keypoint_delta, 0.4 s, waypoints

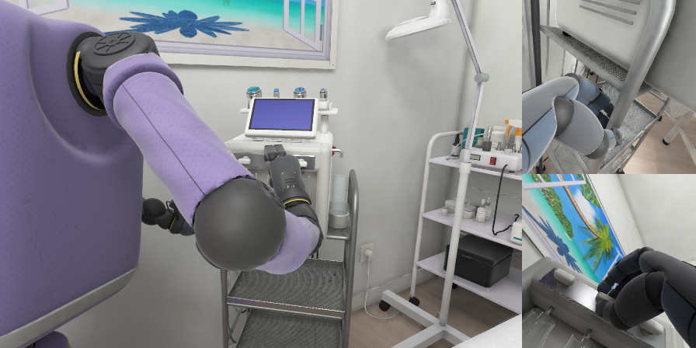R 25 164 753, -15 2 99, -5 -100 1, 6, tips 17 31 104, 26 52 106, 7 52 106. L -101 406 870, 67 56 -49, -60 1 -80, 9, tips 17 -28 104, 26 -53 107, 7 -53 107. Camera 1075, 0 24 97, 100 0 0

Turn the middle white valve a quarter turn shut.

R499501500499508499498493499t500495500i500504500m500504500 L500500499505500506494500491t502481493i500517492m500510496
